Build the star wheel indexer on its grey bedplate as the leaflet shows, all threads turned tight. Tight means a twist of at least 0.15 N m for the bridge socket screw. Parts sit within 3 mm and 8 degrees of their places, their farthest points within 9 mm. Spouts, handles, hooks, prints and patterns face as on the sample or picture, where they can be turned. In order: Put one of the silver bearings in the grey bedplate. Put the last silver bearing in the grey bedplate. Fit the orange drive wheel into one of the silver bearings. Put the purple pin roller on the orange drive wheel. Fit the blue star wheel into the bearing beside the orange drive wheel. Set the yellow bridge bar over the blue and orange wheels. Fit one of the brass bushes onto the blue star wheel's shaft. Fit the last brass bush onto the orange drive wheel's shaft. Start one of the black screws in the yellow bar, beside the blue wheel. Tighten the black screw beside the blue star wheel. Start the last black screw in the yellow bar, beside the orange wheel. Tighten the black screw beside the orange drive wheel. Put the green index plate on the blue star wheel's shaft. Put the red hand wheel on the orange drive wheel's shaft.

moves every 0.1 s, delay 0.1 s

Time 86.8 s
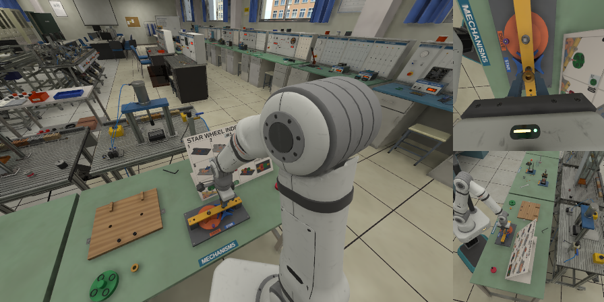C541 R493658337500600500457500590025e523527286

R500514500
R500514499
R500512499
R500509500
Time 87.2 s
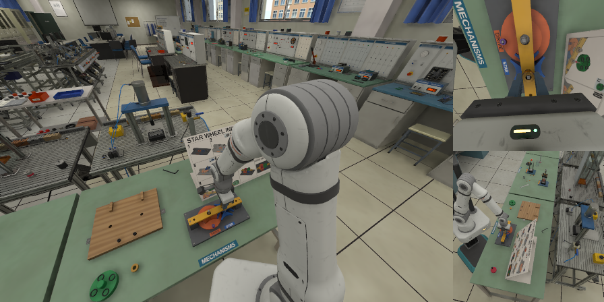C541 R493663337500600500457500590025e521529290

hold
hold
hold
R500507500
R500511500
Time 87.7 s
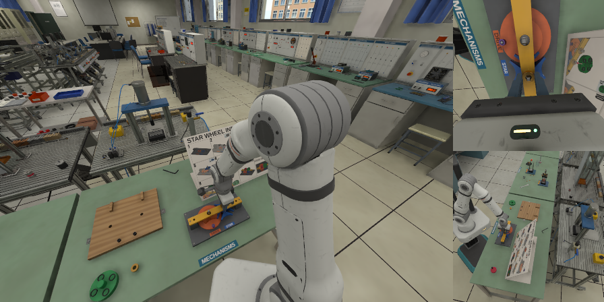C541 R493664337500600500457500590025e520529291

R500514500
R501516500
R501514500
hold
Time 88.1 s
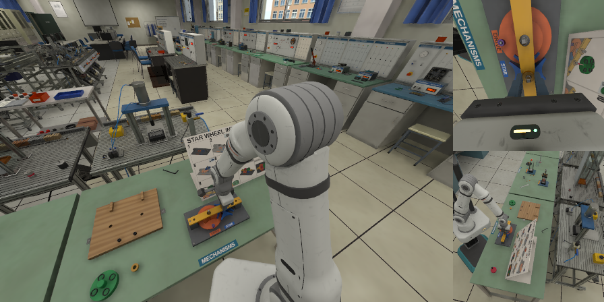C541 R493666338500600500457499590025e519530293

hold
hold
R501507500
R501502500499500500513
R501500500
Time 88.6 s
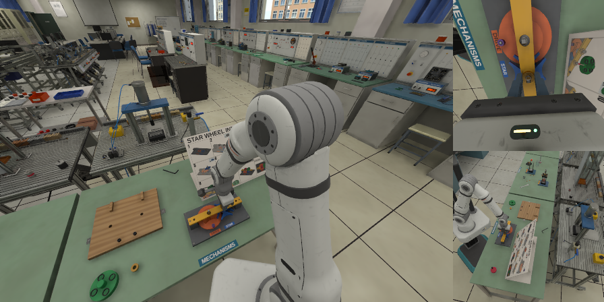C541 R493666338500600500457500590025e519530293

hold
hold
hold
hold
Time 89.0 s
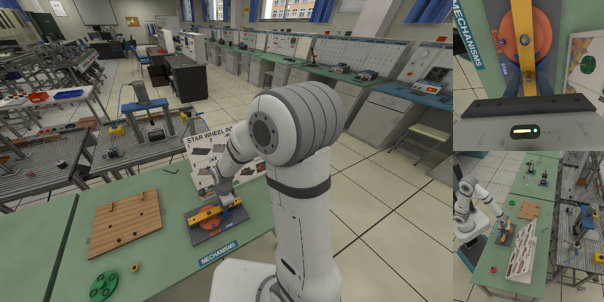C541 R493666337500600500457500590038e519530292

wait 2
R500490500
R499481500500500500503
R498475498
R494477495
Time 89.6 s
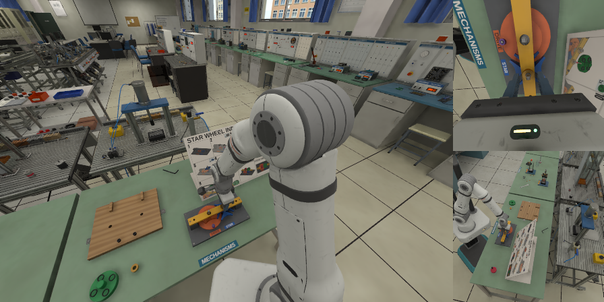C541 R493662337500600500457500590038e521528290

R482484488
R470491481
R460497474
R455500471
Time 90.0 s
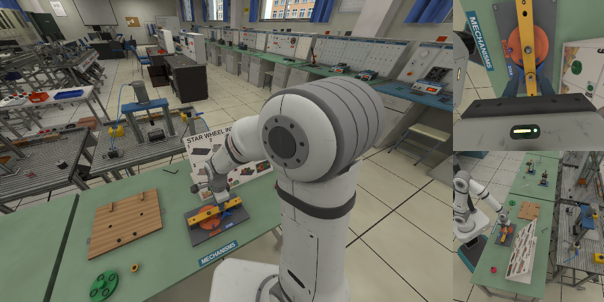C541 R486655333500600500457500590041e521526283

R453503469
R453505469
R453506469
R453507469
